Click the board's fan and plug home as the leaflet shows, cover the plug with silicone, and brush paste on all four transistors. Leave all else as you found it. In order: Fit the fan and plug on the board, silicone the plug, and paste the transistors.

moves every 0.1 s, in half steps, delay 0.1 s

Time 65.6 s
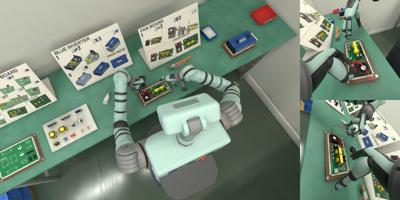C572 R523774367500600500404500528080t513490603i518589604m503590605e613756349 L482776356520587456429482432000t514470590i516455592m505462554e452765295

L527506524488516473500e500468538
L527506522487514475500e506466538
L523512515489512479500e508472533
L522518509493510484500e509478525
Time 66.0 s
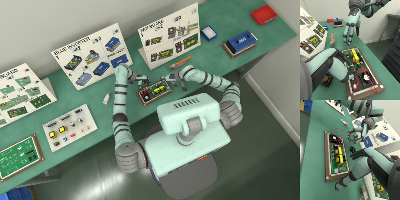C572 R523774367500600500404500528080t513490603i518589604m503590605e613756349 L489778362530576443418491444000t514470590i516455592m505462553e452758304

L520526507495508488500e509480521
L518530507497506490500e513480523
L518532507497504490500e523480523
L516528505496504492500
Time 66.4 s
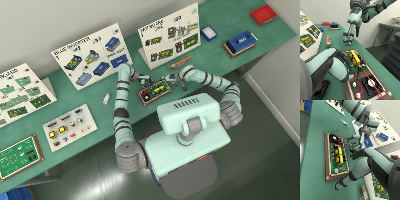C572 R523774367500600500404500528080t513490603i518589604m503590605e613756349 L493784364534570437413497450000t514470590i516455592m505462553e454753309

L510516501498504496500
hold
Lt501494498
Lt501496499i501504498
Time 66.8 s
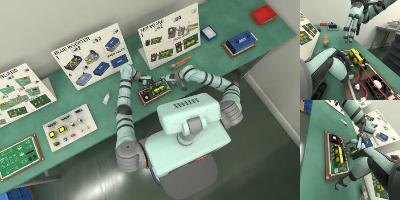C572 R524774367500600500404500528080t513490603i518589604m503590605e613756349 L496788365535567434412500453000t514470590i516455592m505462553e458750312

Lt501497499i501503498m500500501
Lm500500502
hold
Lm500500502
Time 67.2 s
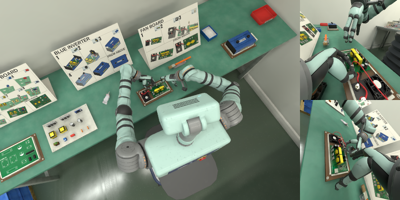C572 R523774367500600500404500528080t513490603i518589604m503590605e613756349 L496788365535567434412500453000t515470591i516455592m505463554e458750312

hold
hold
hold
L500496494
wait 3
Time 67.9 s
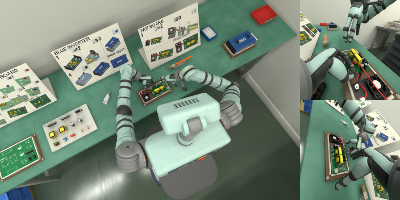C572 R523774367500600500404500528080t513490603i518589604m503590605e613756349 L496788365535567434412500453000t515470591i516455592m505463556e458751312

L498498498500498498500
L498498498498494496500
L500498498498494498500
L500500498498494498500
L498500496498496498500
